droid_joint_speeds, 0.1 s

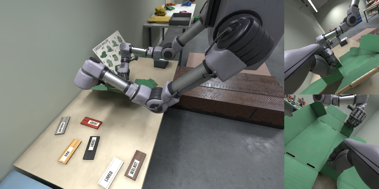R joints 38 -1 60 54 -100 -81, 553 -98 92, -11 29 -95, -3 96 29, 0, tips 15 40 124, 21 52 125, 5 51 126, -11 51 122, -29 52 109. L joints 37 0 87 63 -111 -58, 542 93 229, -8 -33 -94, 1 94 -33, 0, tips 15 -41 124, 21 -53 125, 5 -53 126, -11 -53 123, -30 -56 109. Torso joints 494. Base. Camera 199 642 714, 23 -69 -68, -97 -25 -7

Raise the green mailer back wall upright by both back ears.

[-0.07, 0.06, 0.06, 0.31, 0.03, -0.11, 1.00, 0.000, 0.000, 0.000, 0.000, 0.000, 0.000, 0.000, 0.000, 0.000, 0.000, 0.000, 0.000, 0.000, 0.000, 0.000, -0.06, -0.11, 0.37, 0.20, 0.05, 0.23, 1.00, 0.000, 0.000, 0.000, 0.000, 0.000, 0.000, 0.000, 0.014, -0.022, 0.000, 0.000, 0.000, 0.000, 0.000, 0.000, 0.000, 0.000, 0.000, 0.00]
